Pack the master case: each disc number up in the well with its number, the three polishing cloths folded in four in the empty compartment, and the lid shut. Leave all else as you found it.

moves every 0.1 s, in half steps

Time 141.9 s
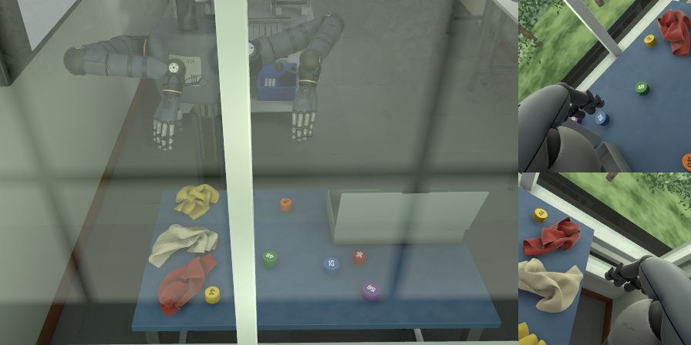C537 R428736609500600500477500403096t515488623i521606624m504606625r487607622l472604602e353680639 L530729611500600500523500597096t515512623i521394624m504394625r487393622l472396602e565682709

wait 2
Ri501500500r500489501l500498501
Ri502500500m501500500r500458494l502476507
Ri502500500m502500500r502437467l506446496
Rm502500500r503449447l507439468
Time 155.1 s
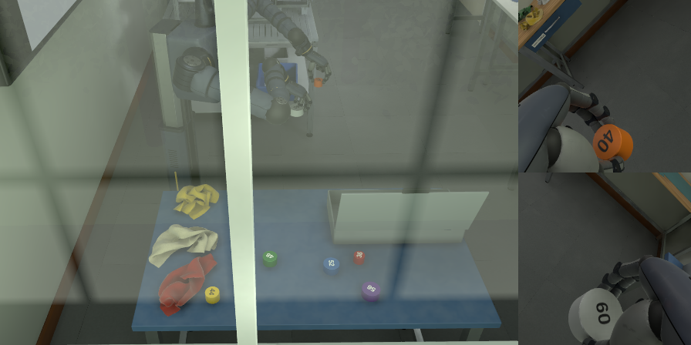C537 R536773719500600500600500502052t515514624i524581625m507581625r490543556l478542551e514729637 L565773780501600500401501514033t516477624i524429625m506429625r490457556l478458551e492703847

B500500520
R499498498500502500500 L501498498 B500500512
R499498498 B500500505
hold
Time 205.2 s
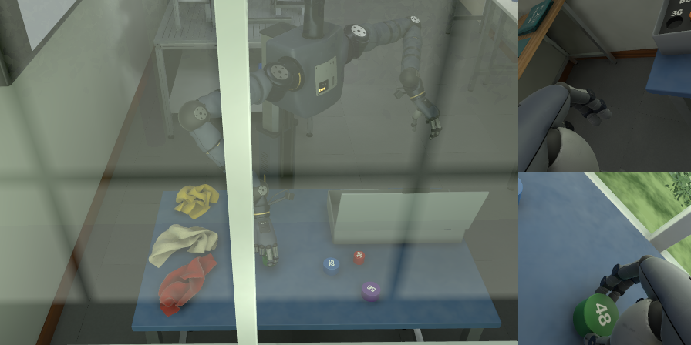C537 R505811546500600500520500402040t515519624i524575625m507575625r490541558l479540553e449702587 L657778676500600500428500570061t515491624i524416625m507415625r490460566l479461560e655710771

R500468500
R503460503
R513452509500496500500i498489498r499501499l500501499
R524450516500494500500
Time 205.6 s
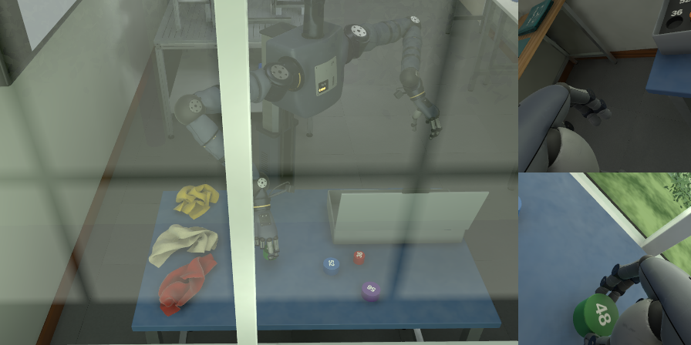C537 R506804546500600500520500402040t515519624i524575625m507575625r490541557l478541552e446699591 L657778676500600500428500570061t515491624i524416625m507415625r490460566l479461560e655710771

R534450523500494500500
R545456532500492500500
R555462538501490502500e499506498
R563468544500488500500e507514489
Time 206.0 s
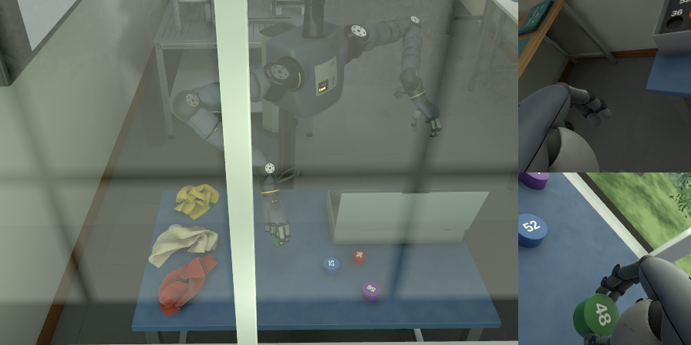C537 R515793553500600500526500404040t515519624i524575625m507575625r490542556l478541551e445698592 L657778676500600500428500570061t515491624i524416625m507415625r490460566l479461560e655710771

R569474548500488500500
R569482550500488500500
R572486551500488500500
R572490551500488500500
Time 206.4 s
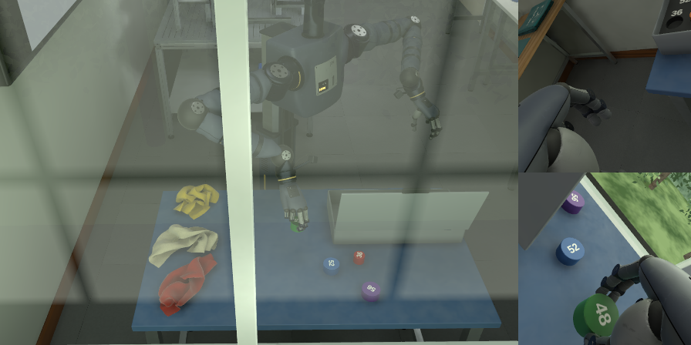C537 R530788564500600500535500406040t515519624i524575625m507575625r490542556l478541551e450702586 L657778676500600500428500570061t515491624i524416625m507415625r490460566l479461560e655710771

R571492550500488500500
R573494547502488499500
R576496544502490499500
R580498538500490500500
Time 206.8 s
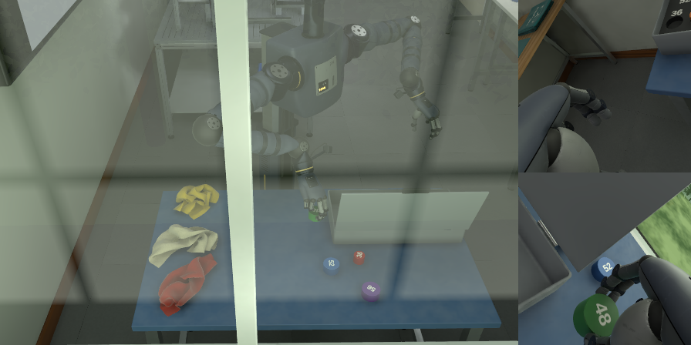C537 R546787574500600500543500410040t515519624i524575625m507575625r490542556l478541551e462710575 L657778676500600500428500570061t515491624i524416625m507415625r490460566l479461560e655710771

R583498532500490500500
R583498527500490500500e591534456
R585498525500492500500e599528460
R586498522500492500500
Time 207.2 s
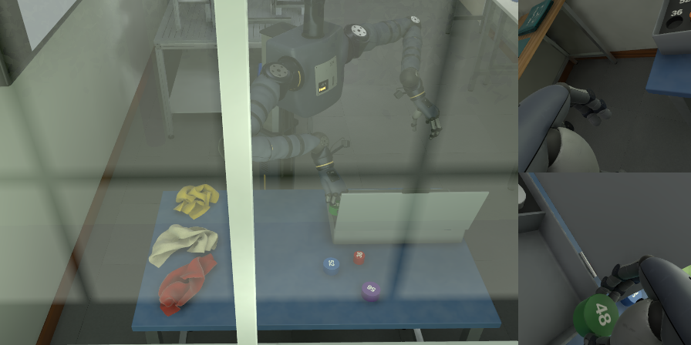C537 R564787581500600500549500413040t515519624i524575625m507575625r490542556l478541551e482718565 L657778676500600500428500570061t515491624i524416625m507415625r490460566l479461560e655710771

R586500522500492500500
R584500523500492500500
R582500523499492498500
R578500524499494498500e588514494
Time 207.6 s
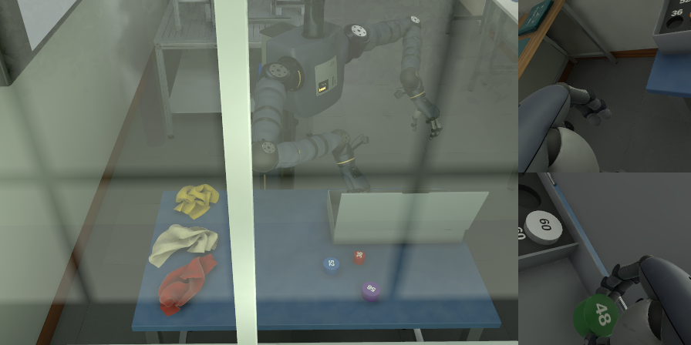C537 R582787586500600500554500416040t515519624i524575625m507575625r490542556l478541551e503723562 L657778676500600500428500570061t515491624i524416625m507415625r490460566l479461560e655710771

R575502526500494500500
R569502529
R564502531
R560504532
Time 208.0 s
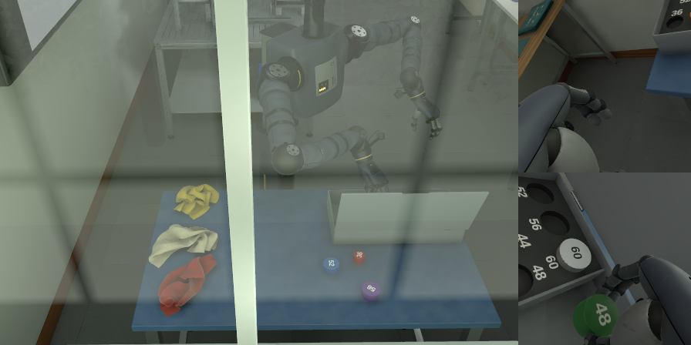C537 R597788592500600500556500417040t515519624i524575625m507575625r490542556l478541551e520727563 L657778676500600500428500570061t515491624i524416625m507415625r490460566l479461560e655710771

R559506530e570512517
R557504531e568506517
R558504533
R553504530
